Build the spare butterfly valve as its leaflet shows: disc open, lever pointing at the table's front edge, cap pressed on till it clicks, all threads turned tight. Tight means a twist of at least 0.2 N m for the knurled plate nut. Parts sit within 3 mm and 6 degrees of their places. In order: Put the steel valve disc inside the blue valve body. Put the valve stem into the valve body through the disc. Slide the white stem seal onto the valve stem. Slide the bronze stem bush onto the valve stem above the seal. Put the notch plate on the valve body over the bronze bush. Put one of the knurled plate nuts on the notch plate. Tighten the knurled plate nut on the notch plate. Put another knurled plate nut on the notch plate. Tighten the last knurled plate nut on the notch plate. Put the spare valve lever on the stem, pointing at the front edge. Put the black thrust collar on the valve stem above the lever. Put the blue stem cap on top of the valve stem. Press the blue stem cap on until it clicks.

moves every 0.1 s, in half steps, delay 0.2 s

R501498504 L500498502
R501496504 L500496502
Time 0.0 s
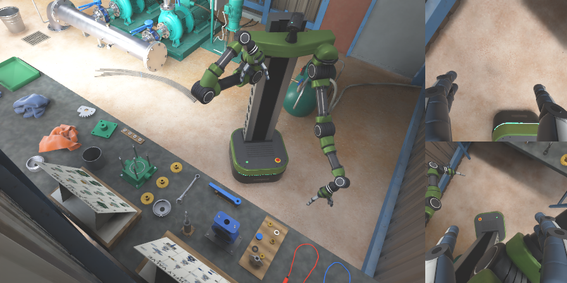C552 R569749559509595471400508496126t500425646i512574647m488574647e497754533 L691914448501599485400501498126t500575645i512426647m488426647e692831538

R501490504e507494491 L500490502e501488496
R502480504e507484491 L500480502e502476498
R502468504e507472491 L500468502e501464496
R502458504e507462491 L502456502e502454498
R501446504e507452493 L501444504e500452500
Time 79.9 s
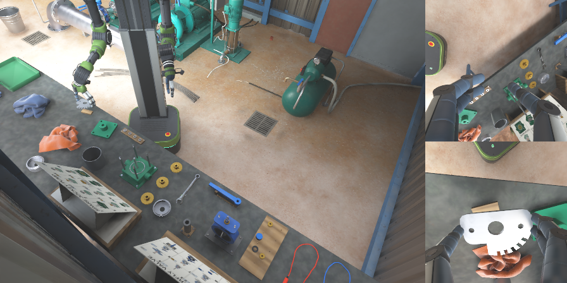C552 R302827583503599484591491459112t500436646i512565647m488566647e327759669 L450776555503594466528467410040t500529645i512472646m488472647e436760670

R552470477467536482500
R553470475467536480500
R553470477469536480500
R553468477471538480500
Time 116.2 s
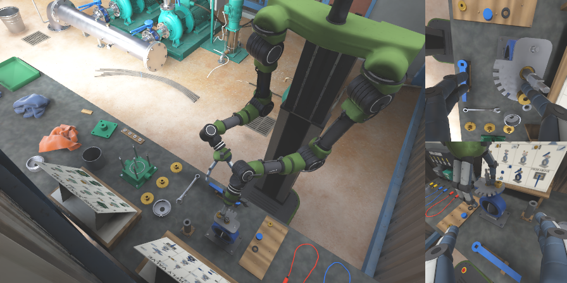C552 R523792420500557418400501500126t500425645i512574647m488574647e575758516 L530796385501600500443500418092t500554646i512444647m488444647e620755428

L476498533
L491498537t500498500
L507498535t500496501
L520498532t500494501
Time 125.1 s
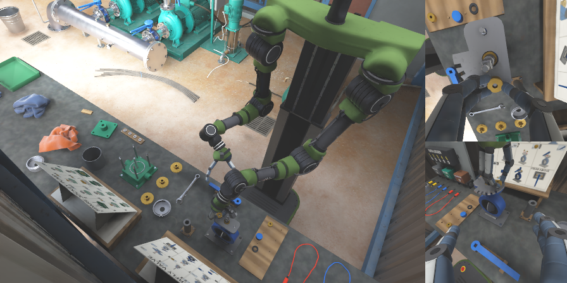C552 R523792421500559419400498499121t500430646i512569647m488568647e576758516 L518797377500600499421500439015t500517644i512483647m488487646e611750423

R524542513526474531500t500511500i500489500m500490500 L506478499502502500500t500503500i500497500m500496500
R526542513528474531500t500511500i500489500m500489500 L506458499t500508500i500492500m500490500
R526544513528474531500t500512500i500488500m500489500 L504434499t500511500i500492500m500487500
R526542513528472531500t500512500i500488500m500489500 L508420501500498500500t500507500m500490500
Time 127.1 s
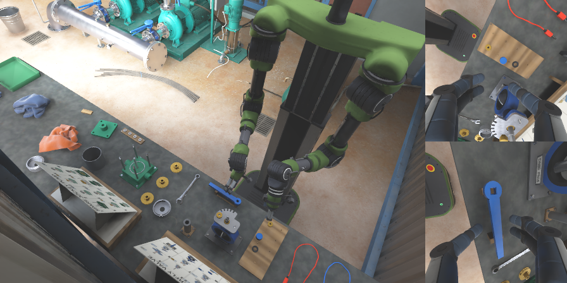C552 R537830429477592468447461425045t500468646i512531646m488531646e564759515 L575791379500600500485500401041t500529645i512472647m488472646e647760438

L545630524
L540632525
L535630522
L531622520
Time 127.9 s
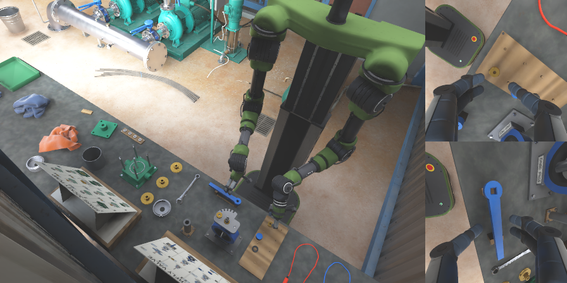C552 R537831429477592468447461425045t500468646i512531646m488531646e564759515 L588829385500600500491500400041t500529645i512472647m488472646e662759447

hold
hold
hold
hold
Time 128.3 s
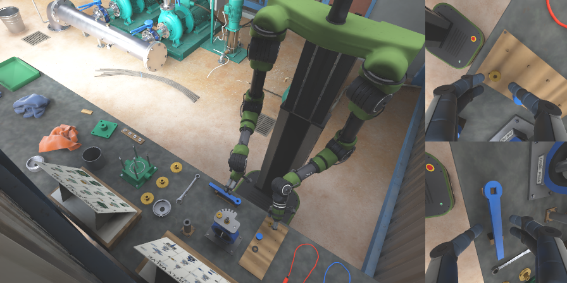C552 R537831429477592468447461425045t500468646i512531646m488531646e564759515 L588834386500600500491500400041t500529645i512472647m488472646e662759447

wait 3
R500498502 L498498500
hold
hold
R500500502 L500500502
hold
hold
L502512502
L502528502
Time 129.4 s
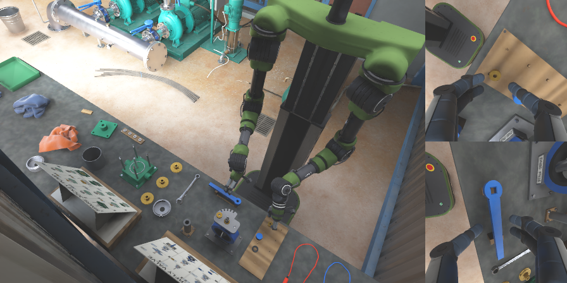C552 R537831429477592468447461425045t500468646i512531646m488531646e564759515 L588834386500600500491500400041t500529645i512472647m488472646e662759446

L502544502
L501552504
L501548504
L501538504
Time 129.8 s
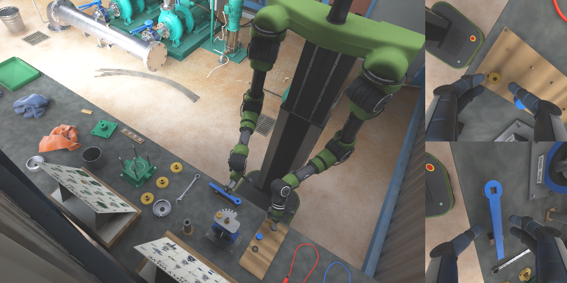C552 R537831429477592468447461425045t500468646i512531646m488531646e564759515 L588839386500600500491500400041t500529645i512472647m488472646e661759446

L500524502
hold
hold
hold
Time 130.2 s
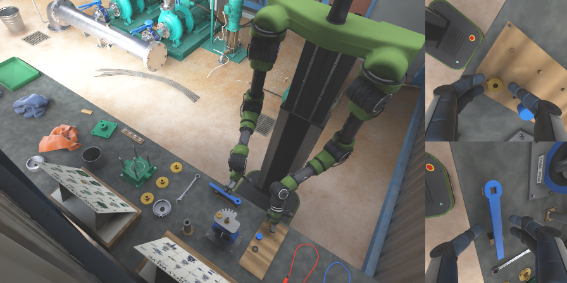C552 R537831429477592468447461425045t500468646i512531646m488531646e564759515 L588845386500600500491500400041t500529645i512472647m488472646e659759445

hold
L502500502t500496500i500506499m500505500
hold
Lt500496501i500505500
Lt500496500i500504500m500505500
Lt500496500i500504500m500505500
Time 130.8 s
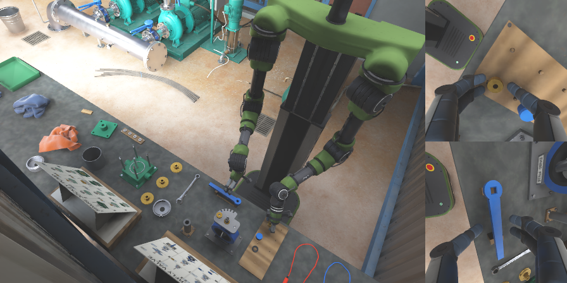C552 R537831429477592468447461425045t500468646i512531646m488531646e564759515 L588845386500600500491500400034t500527645i512476646m488475646e659759445

Lt500495500i500505500
Lt500496500i500504500m500505500
Lt500496500i500504500m500505500
Lt500495500i500505500
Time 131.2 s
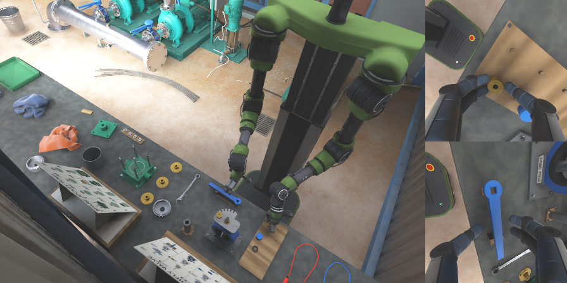C552 R537831429477592468447461425045t500468646i512531646m488531646e564759515 L588846386500600500491500400025t500522645i512481646m488480646e659759445

Lt500501500i500499500m500505500
Lt500496498i500503499m500503499
Lt500487495i500510497m500509497
Lt500481492i500514495m500512495
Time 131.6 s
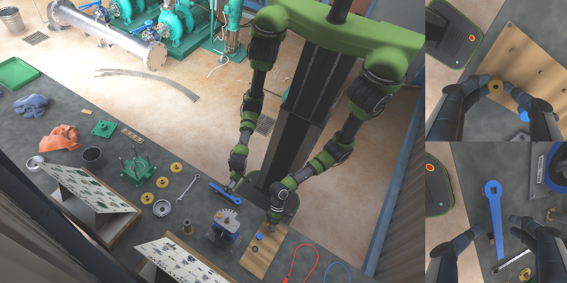C552 R537831429477592468447461425045t500468646i512531646m488531646e564759515 L588845386500600500491500400020t500520646i512483647m488484647e659759445

Lt500486495i500511496m500510496
Lt500486495i500512495m500511495
Li500513495m500512495
L500488500
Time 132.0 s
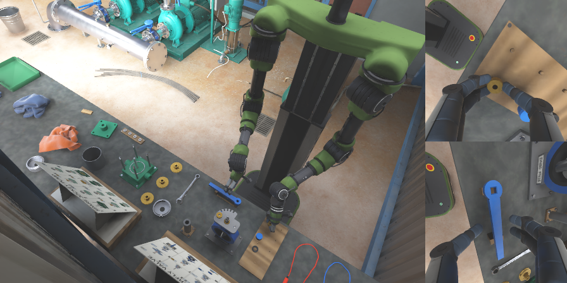C552 R537831429477592468447461425045t500468646i512531646m488531646e564759515 L588846386500600500491500400017t500517644i512483647m488485647e659759445

L500476500t500485494
L493454495500498500500i500513495m500512495
L487436490500496500500
L473408479500492500500t500484494i500514495m500513495
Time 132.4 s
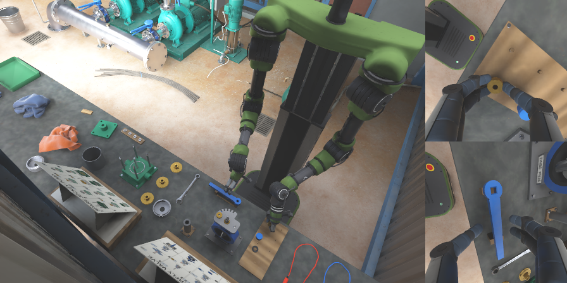C552 R537831429477592468447461425045t500468646i512531646m488531646e564759515 L588844386500600500491500400016t500518644i512484646m488485646e659759445

L464388472500490500500
L457372467500488500500t500482493i500516494m500515494
L455368465500488500500t500481492i500517493
L453364466500486500500
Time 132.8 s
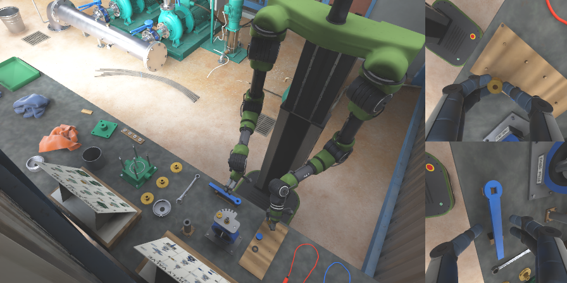C552 R537831429477592468447461425045t500468646i512531646m488531646e564759515 L584831383500600500495500400016t500517644i512484646m488485646e658759444

L453364466500486498500m500516493
L449366464500486498500
L441372465500488500500
L421388464502488500500
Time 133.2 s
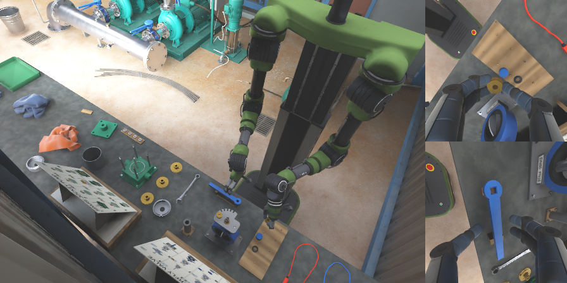C552 R537831429477592468447461425045t500468646i512531646m488531646e564759515 L577810377500600500502500400016t500517644i512484646m488485646e650760440

L401408464
L381438467500494500500
L369462469500496500500
L365482473
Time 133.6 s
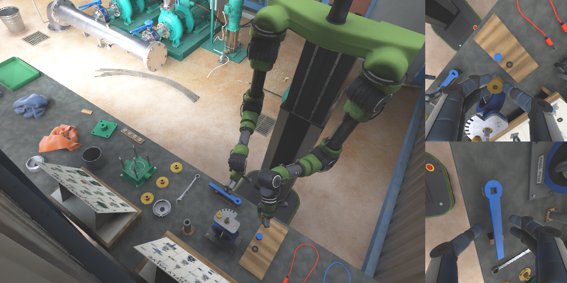C552 R537831429477592468447461425045t500468646i512531646m488531646e564759515 L567793372500600500508500400016t500517644i512484646m488485646e635758431

L374496476
L407514484
L444528491
R502498502 L477526497
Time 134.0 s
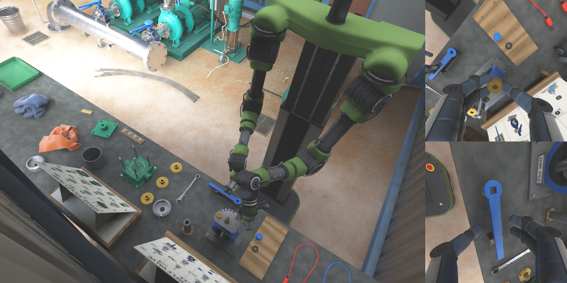C552 R537831429477592468447461425045t500468646i512531646m488531646e564759515 L546787366500600500511500401016t500517644i512484646m488485646e616752422

hold
L500506502
hold
hold
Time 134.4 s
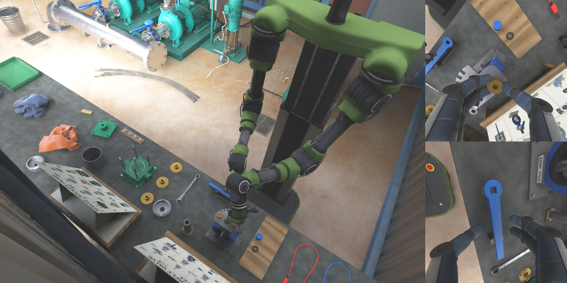C552 R537831429477592468447461425045t500468646i512531646m488531646e564759515 L536791365500600500511500401016t500517644i512484646m488485646e611749420

hold
hold
L502504500502500500500
L502510500504500498500
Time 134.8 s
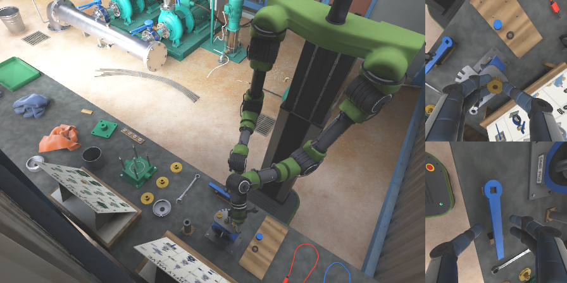C552 R537831429477592468447461425045t500468646i512531646m488531646e564759515 L536792365500600500510500401016t500517644i512484646m488485646e611750420

L502514500
L502514502
L502512502
L504512501
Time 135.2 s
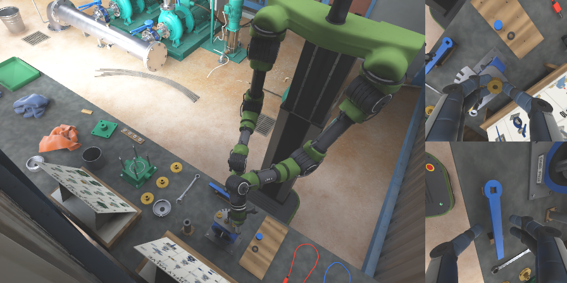C552 R537831429477592468447461425045t500468646i512531646m488531646e564759515 L536793364501600502510502401016t500517644i512484646m488485646e610749420

L504512501
L502512502
hold
L502502502500506500500
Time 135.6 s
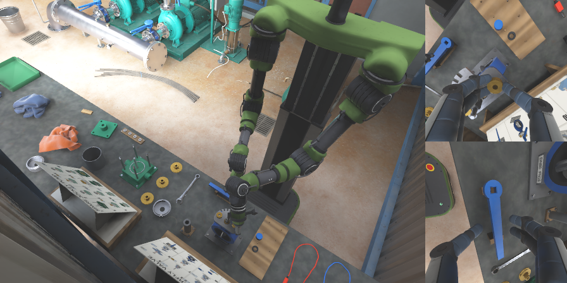C552 R537831429477592468447461425045t500468646i512531646m488531646e564759515 L536796365501600502511502401016t500517644i512484646m488485646e610749420

L500504502500534500500
L500504502502564500500
L500504502500590500500
L500502502500600500500
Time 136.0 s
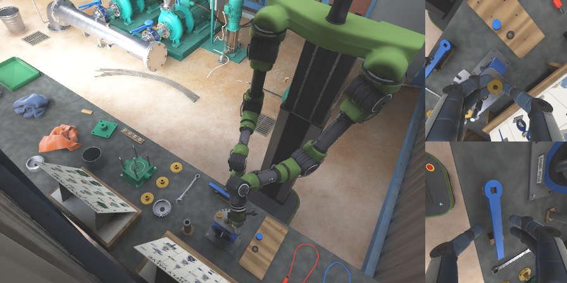C552 R537831429477592468447461425045t500468646i512531646m488531646e564759515 L536796365502600502501502400015t500517644i512484646m488486646e611750420

L500502502500606500500
L500504502500602502500
L500502502498574502500
L500502502498542502500
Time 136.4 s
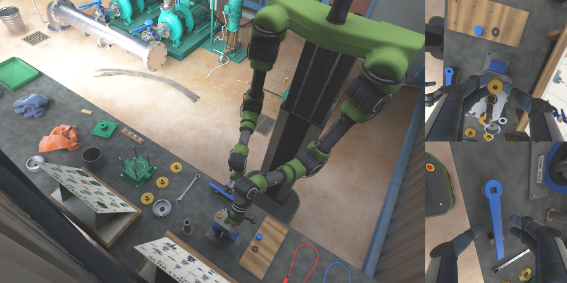C552 R537831429477592468447461425045t500468646i512531646m488531646e564759515 L536796365503600502456503410015t500517644i512484646m488486646e617752421

hold
hold
hold
Lt500482493i500517493
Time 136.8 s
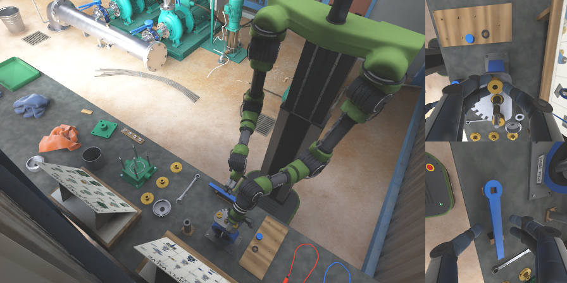C552 R537831429477592468447461425045t500468646i512531646m488531646e564759515 L536796365503600500430502429015t500517644i512484646m488485646e620753421

Lt500491497i500509497m500508497
Lt500500499i500501500m500501500
Lt500501500i500499500m500499500
Lt500503500i500498500m500498500
L502500502t500503500i500497500m500497500
L502500504500498500500t500508500i500492500m500490500
L505498507500496502500t500516501i500481500m500480500
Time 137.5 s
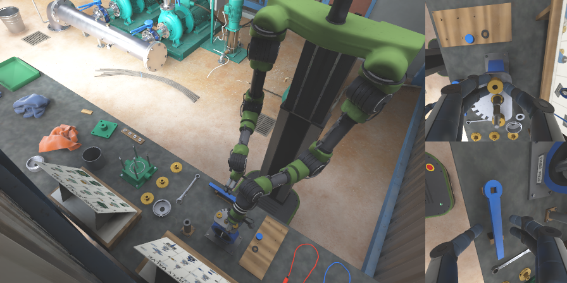C552 R537831429477592468447461425045t500468646i512531646m488531646e564759515 L536796365503600500429502429019t500519644i512482646m488484646e620753421

L507498511500492502500t500523501i500477500m500475500
L510498513500492502500t500527501i500474500m500473500
L512498513500490502500t500522500i500479500m500478500
L512500513500490500500
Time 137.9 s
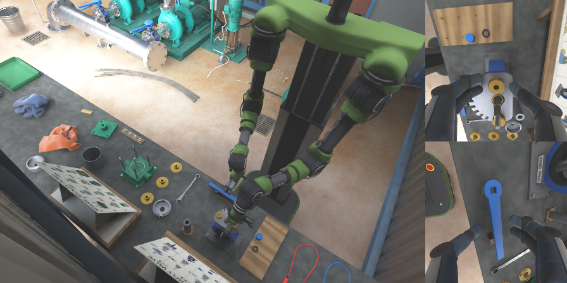C552 R537831429477592468447461425045t500468646i512531646m488531646e564759515 L536796365502600500431502428052t500535645i512465647m488466646e621754422

L512500513500490502500
L510500513498490502500
L510498513498488502500
L510500513498490500500
